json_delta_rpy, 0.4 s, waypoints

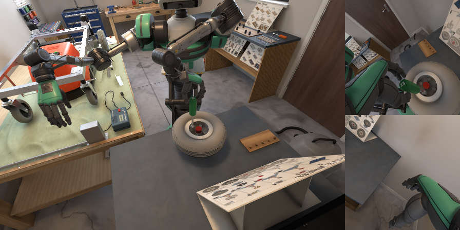R 584 -436 281, 0 0 -100, 89 46 0, 95, tips 15 -8 124, 21 102 126, 4 102 125, -12 103 122, -27 100 104. L 490 61 279, 1 -1 -100, 51 -86 1, 39, tips 15 -19 124, 23 -74 125, 6 -74 125, -10 -40 66, -21 -39 60. Base. Camera 1016 50 690, -72 -11 -69, -8 99 -7

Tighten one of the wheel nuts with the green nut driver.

{"right": {"position": {"x": 0.0, "y": 0.1, "z": 0.1}, "thumb": {"thumb_x": -0.3, "thumb_y": -1.0, "thumb_z": 0.3}, "index": {"index_x": 0.1, "index_y": 0.6, "index_z": -0.6}, "middle": {"middle_x": 0.0, "middle_y": -0.1, "middle_z": 0.0}, "little": {"little_x": -0.4, "little_y": 1.4, "little_z": -0.8}}, "left": {"position": {"x": -0.1, "y": -0.3, "z": -22.3}, "thumb": {"thumb_x": 0.2, "thumb_y": -0.7, "thumb_z": 0.5}, "index": {"index_x": 0.0, "index_y": 0.8, "index_z": 0.0}, "middle": {"middle_x": 0.0, "middle_y": -0.1, "middle_z": 0.0}, "little": {"little_x": -0.6, "little_y": 0.0, "little_z": 0.2}}}
